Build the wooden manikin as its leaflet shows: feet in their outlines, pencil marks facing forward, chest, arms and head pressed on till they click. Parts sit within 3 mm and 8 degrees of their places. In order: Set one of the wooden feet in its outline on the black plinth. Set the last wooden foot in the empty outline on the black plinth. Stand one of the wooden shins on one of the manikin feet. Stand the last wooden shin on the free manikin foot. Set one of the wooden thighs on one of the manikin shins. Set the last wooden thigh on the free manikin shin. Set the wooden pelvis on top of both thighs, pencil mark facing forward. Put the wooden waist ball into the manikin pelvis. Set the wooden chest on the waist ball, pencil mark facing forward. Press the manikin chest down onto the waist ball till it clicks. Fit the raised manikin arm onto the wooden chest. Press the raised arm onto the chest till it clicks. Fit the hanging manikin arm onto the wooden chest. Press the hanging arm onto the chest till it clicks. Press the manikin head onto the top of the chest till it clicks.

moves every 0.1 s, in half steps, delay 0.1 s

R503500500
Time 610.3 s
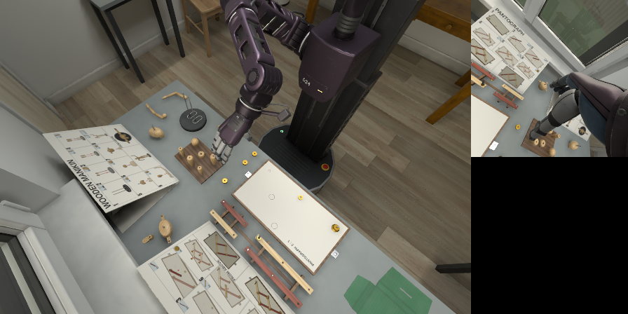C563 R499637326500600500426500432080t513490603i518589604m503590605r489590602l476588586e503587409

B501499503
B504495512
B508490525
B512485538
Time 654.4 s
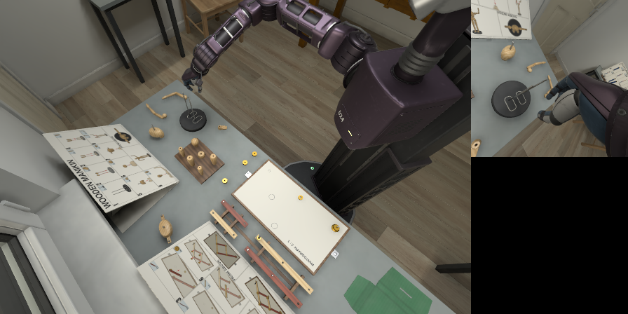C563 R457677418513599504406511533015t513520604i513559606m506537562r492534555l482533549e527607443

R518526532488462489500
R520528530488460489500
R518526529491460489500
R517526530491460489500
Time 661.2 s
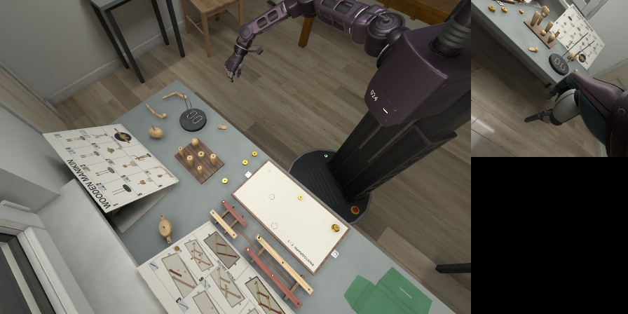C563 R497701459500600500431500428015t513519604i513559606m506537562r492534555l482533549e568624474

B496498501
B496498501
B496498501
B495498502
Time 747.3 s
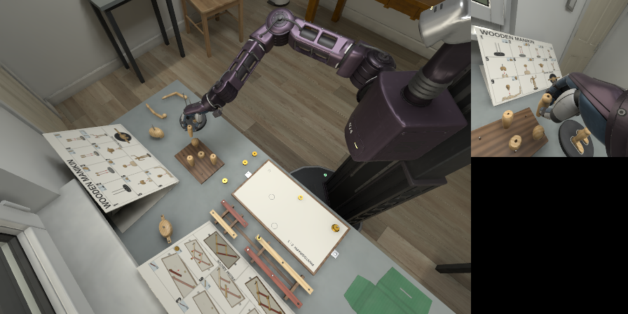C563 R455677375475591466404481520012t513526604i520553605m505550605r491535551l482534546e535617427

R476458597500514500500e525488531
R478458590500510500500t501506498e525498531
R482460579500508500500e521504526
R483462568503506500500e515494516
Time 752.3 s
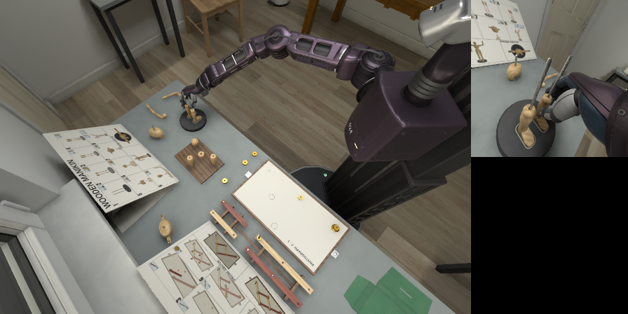C563 R445700416478593470406489533016t512524604i520555605m505552605r491535550l482534545e536633429

Rm500513500r500499502l500499502
R502498499t500494500r500498503l500499503
Rt500498500
Ri499500500r500500502l501499502
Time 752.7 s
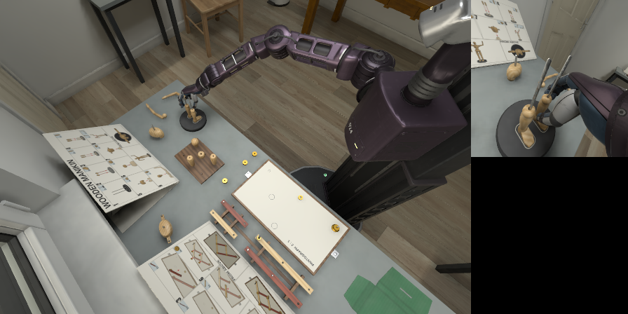C563 R445700416478593470406489533036t512515605i521564606m505564605r491533553l482533548e536633429

Rl501500501
Rr500500501l501500501
Rr500500501l500500501
R506488501
R509470508500498500500r500501501
R521454516503492500500
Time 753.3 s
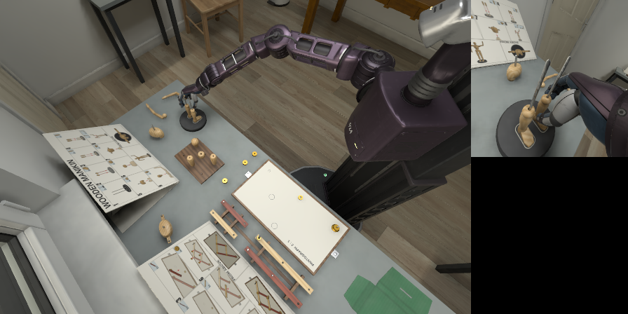C563 R445699416478593470406489532037t512515605i520564606m505565605r492533555l482533550e536633429

R536452525507478502500
R546460527511468504500
R548470528512464506500
R550474524512462506500
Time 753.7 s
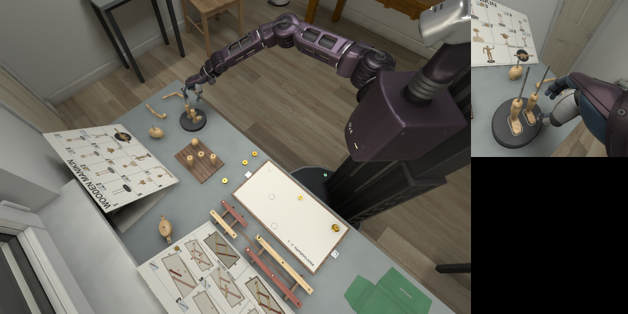C563 R453690423482594472402485514037t512515605i520564606m505565605r492534555l482533550e545628440

R555474523513460507500
R555476514513460507500
R553482498514462504500
R544490475514462504500
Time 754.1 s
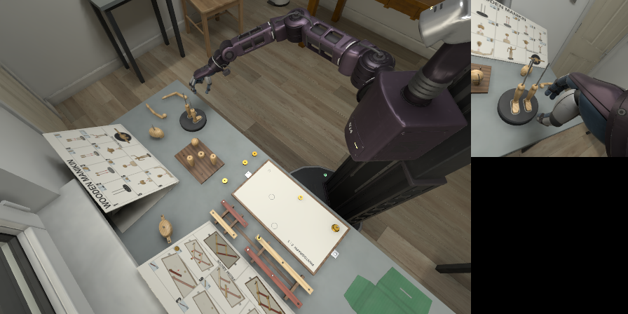C563 R462686426484596476402481490037t512515605i520564606m505565605r492534555l482533550e553630447

R535498451514462504500
R527506426511466504500
R521512403508472504500e488494492
R521518387507478502500e473488483
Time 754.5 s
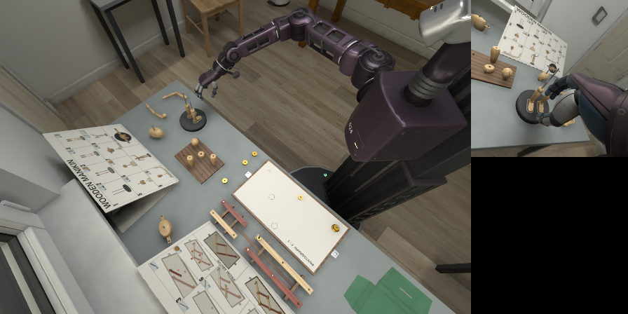C563 R468687416486597481408480465037t512515605i520564606m505565605r492534555l482533550e557630449

R519518381507480502500e465486477
R520518383507480502500
R520516383507480502500
R522516384505482503500
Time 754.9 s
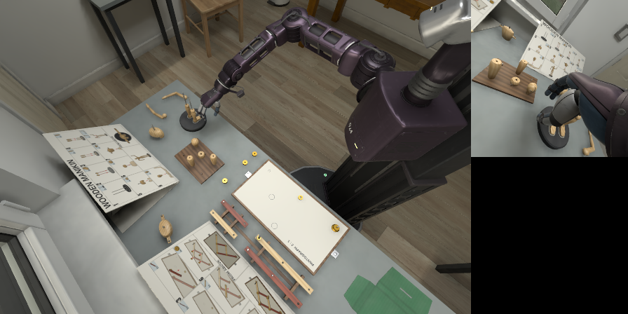C563 R472691393487598484415481452037t512515605i520564606m505565605r492534555l482533550e551628445

R522518384505482503500
R520518385505482503500
R520516391507482502500
R517514406507484502500
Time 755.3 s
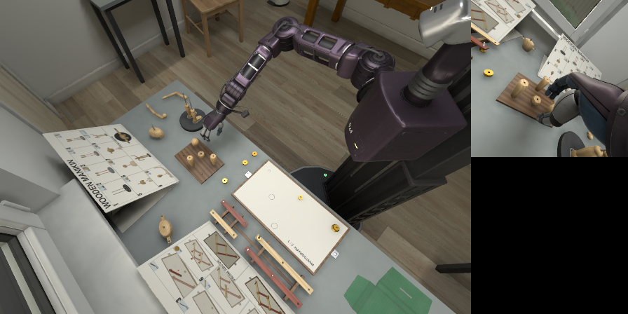C563 R476695368487598487423482439037t512515605i520564606m505565605r492534555l482533550e541633435

R515512423504486502500
R511508450501492502500e481508474
R505502475
hold
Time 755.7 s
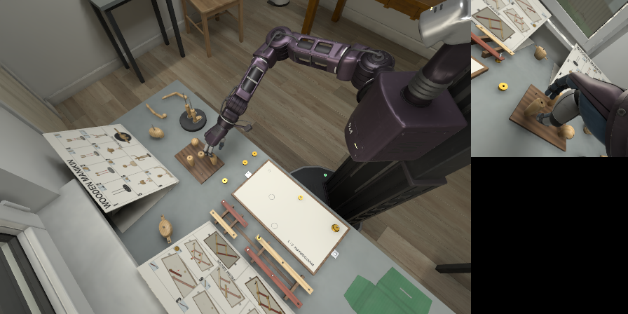C563 R478697357487598488427482434037t512515605i520564606m505565605r492534555l482533550e537635429

R502498499
hold
R500500497
R492510491501498502500
R487520485
R489528486
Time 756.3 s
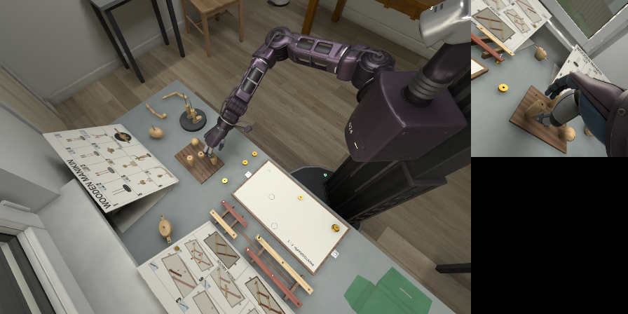C563 R477697357487598488427482434037t512515605i520564606m505565605r492534555l482533550e536635428

R495530494
R499528498
R502524499
hold
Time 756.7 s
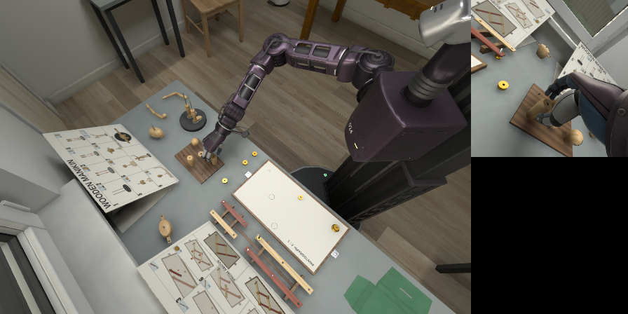C563 R475704355487598488428482433037t512515605i520564606m505565605r492534555l482533550e535639425

R502504499
R502500499
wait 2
Rt500506500i500494500m500495500
hold
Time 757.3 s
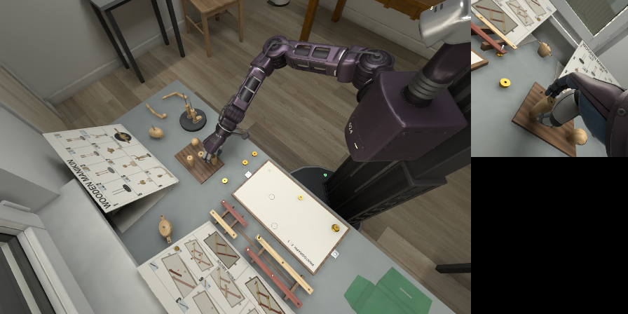C563 R475705355487598488428482434037t512515605i520564606m505565605r492534555l482533550e535640425

Ri500494500m500495500
Rt500505500i500494500m500495500
Rt500505500i500494500m500495500
Rt500505500i500494500m500495500
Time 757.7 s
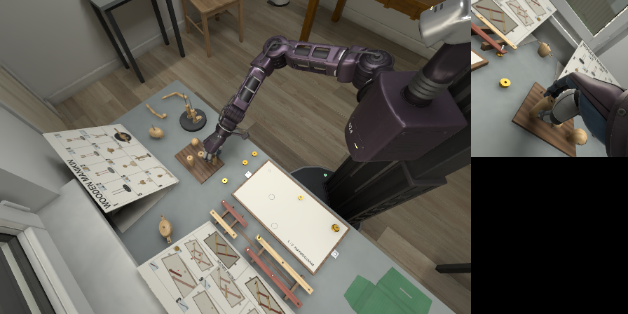C563 R475705355487598488428482434022t512521605i520556606m505558605r492534555l482533550e535640425

Rt500501499i500498499m500499499
Rt501506498i500497499m500498499r500500499l500500499
Rt501509497i500497498m500497498r500500497l501500498
Rt501509498
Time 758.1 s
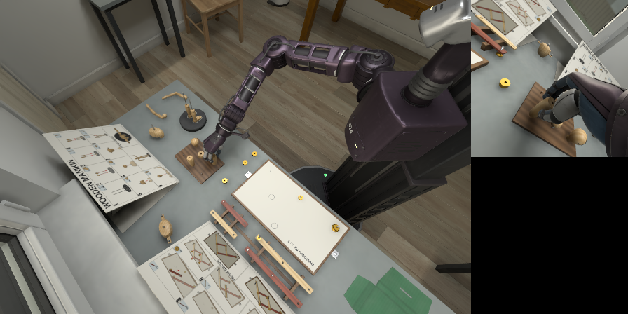C563 R475705355487598488428482434020t512522605i520553605m505556605r492534555l482533550e535640425

Ri499497499m500496499l501500498
Rr500500498l500500498
Rr500500498
Rt500507499r500500498l500500498
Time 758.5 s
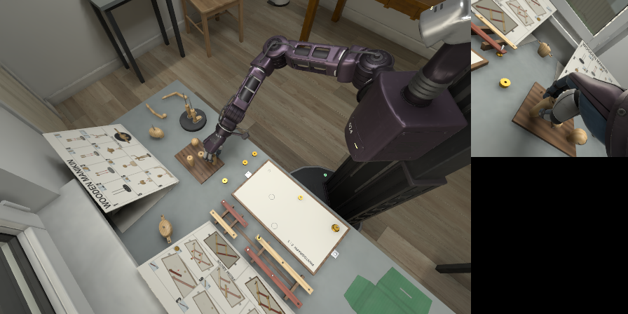C563 R475705355487598488428482434019t513523604i520554605m505556605r492534552l482533547e535640425

hold
R502496499i500496499r500501498l501501498
R502480499
R501460502
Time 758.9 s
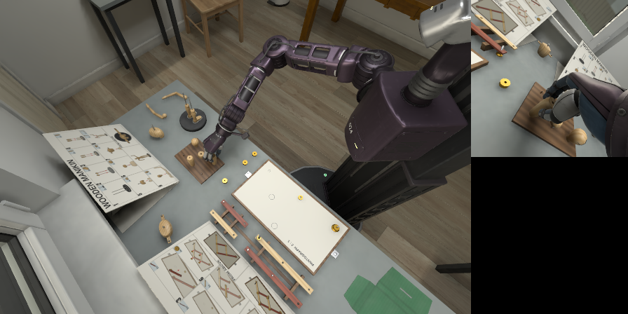C563 R475704355487598488428482433019t512523605i520553605m505556605r492534550l482533545e535640425

R494440515500508500500
R487428531500516500500t501507498r500501499l499501499
R478420549500526500500e513452528
R474418560502530499500e516452529
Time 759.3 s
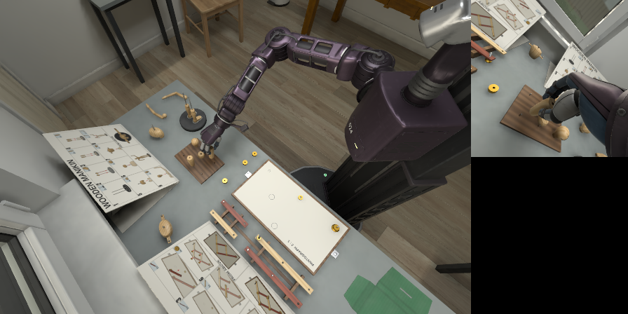C563 R473691361485598489421482441018t513523604i520552605m505556605r492535548l482535544e537632430

R469422569502532499500e517456527
R465428577500532500500
R462436583500534500500
R460442587500534500500
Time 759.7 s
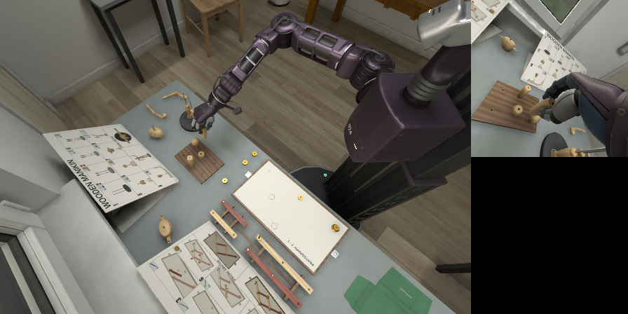C563 R467678374484598492411482457018t513523604i520552605m505556605r492535548l481535543e540626434

R461448586502532499500
R463450584502532499500
R467452576500528500500
R472454564501526502500e507476505
